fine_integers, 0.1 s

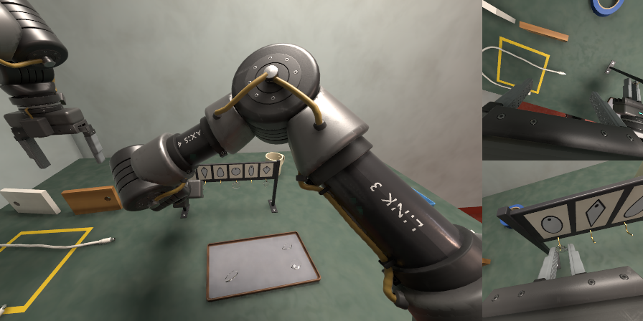R 587 57 110, 74 -10 -67, -13 -99 0, 21. L 578 317 261, 0 0 -100, 0 -100 0, 110. Base. Camera 139 -18 467, 85 -18 -50, -20 -98 0
58731,5696,10996,28180,-1872,12507,2066,57837,31673,26145,31413,-3,-2,11000,0,0,0

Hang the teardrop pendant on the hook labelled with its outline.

58681,5722,11050,28422,-1812,12014,1475,57858,31665,26136,31414,-3,0,11000,18,0,0
